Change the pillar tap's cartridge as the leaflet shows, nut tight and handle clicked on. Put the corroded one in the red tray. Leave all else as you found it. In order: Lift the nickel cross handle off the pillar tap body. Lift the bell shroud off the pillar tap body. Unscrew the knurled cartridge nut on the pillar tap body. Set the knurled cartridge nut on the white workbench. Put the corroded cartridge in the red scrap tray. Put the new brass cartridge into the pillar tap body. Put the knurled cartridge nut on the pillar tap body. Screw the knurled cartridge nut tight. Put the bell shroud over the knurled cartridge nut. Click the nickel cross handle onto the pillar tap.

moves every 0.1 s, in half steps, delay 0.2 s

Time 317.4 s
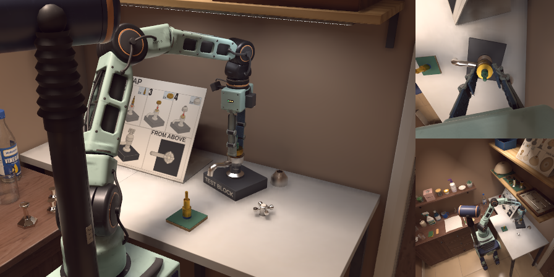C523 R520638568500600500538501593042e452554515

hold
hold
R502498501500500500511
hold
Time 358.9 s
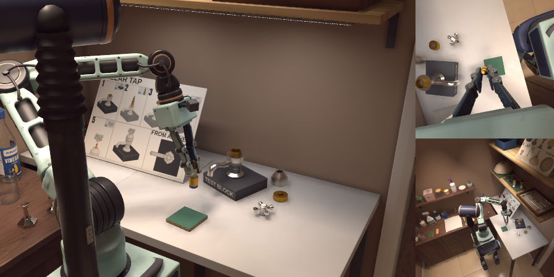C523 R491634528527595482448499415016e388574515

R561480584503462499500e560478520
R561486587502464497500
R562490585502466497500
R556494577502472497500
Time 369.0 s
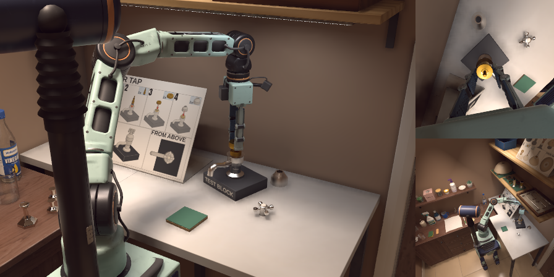C523 R520633568500600500522500402042e444562525

hold
R500500500498500499500
hold
hold
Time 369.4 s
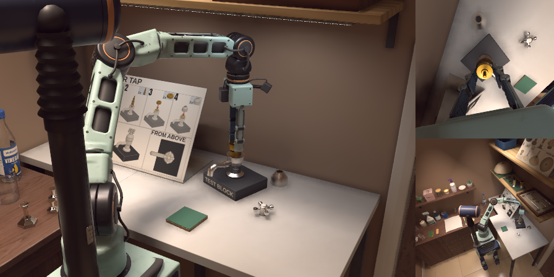C523 R520634568500600500522501403042e444562525

R500506500
R500514500
R500516500
R500512500500506500500
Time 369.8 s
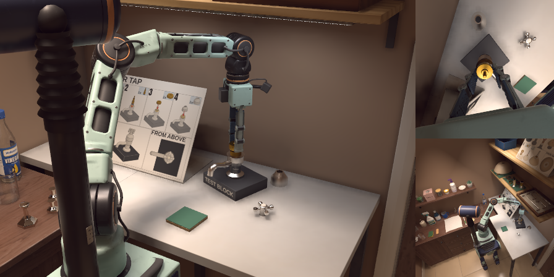C523 R520635568500600500522500403042e444562525

R500506500500542500500e492514514
R500502500500580500500
R500502500500598500500e486526524
R500502500500602500500
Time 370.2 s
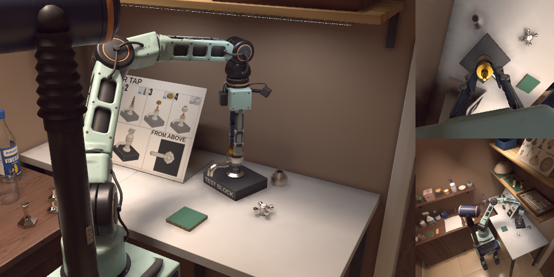C523 R520637568500600500510500400042e443564527

R500502500500600500500
R500502500500600500500e490530522
R500502500500600500500
R500502500500602500500
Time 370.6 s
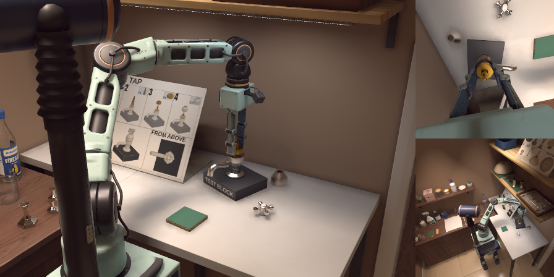C523 R520637568500600500439500421042e441569531

R500502500500600500500e492528518
R500502500500598500500
R500502500500600500500
R500502500500600500500e496530519
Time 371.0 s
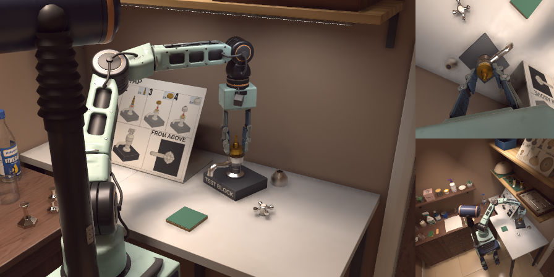C523 R520637568500600500401500485042e440575536

R500502500500600500500
R500500500500596500500
R500498500500570500500
R499494502500542500500e502512505
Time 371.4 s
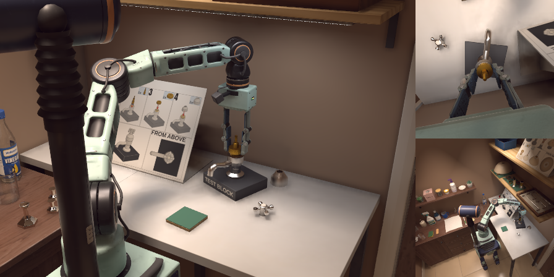C523 R521637568500600500418500558042e439581539

R499492502500520500500
R500492500500506500500
hold
hold
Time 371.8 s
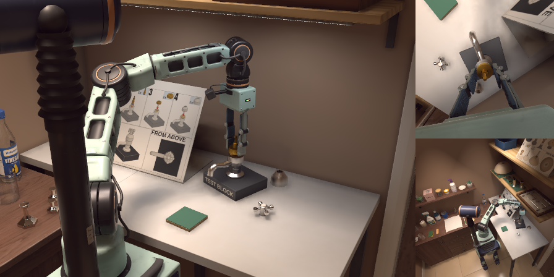C523 R521637568500600500445500584042e439583540

R499494502500500500511
hold
hold
hold
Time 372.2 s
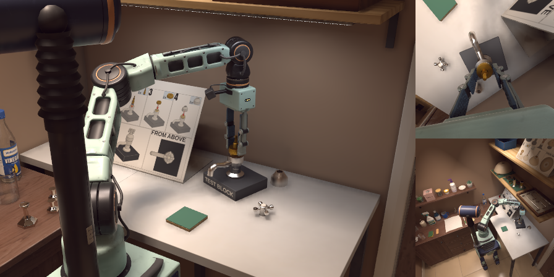C523 R520637568500600500446500584046e439583541

R499502497500474500500
R499500497500430500500e499484493
R500500500500402500500
R502500501500392500500
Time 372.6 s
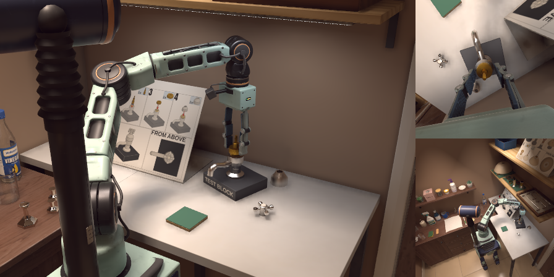C523 R520636568500600500434500575053e439582540

R500500500500392500500e500476484
R500498500500392500500
R500500500500394500500
R501500498500392500500e504472481
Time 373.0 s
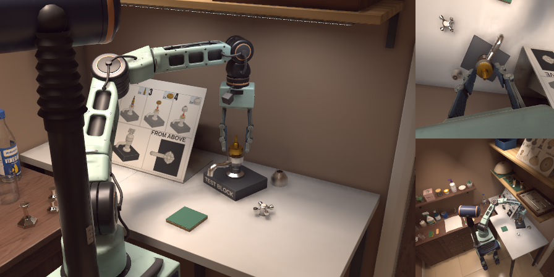C523 R520637568500600500400500503053e439577537

R500500500501392498500
R499500502501392498500
R500498500500392500500e507476479
R500498500498392499500
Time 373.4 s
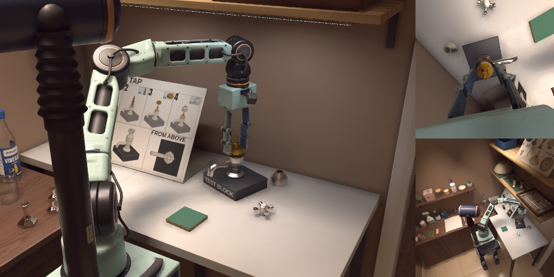C523 R520637568500600500430500429053e441570533

R500500500498394499500
R500500500500392500500e513476477
R503500499500392500500
R500500500500392500500
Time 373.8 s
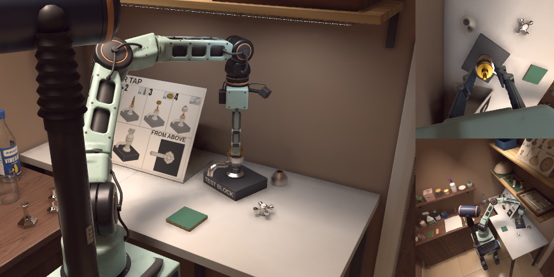C523 R520636568500600500505500400053e443565528

R500498500500392500500e513478477
R500500500500392500500
R499500502500394500500
R501500498500394500500
